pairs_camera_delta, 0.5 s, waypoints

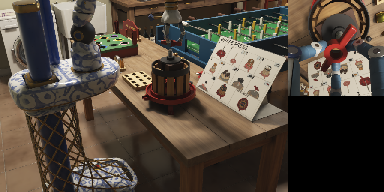R 126 -246 1380, 5 89 44, 50 -40 76, 33, tips 0 -26 145, 21 13 146, -20 11 145. Base. Camera 707, -4 -89 -45

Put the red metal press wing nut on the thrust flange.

position x=-5 y=+3 z=+9 rotation rx=+0.2 ry=-4.1 rz=-1.7 grip=-15 thumb thumb_x=+0 thumb_y=+23 thumb_z=-11 index index_x=-27 index_y=-21 index_z=-19 middle middle_x=+25 middle_y=-16 middle_z=-16
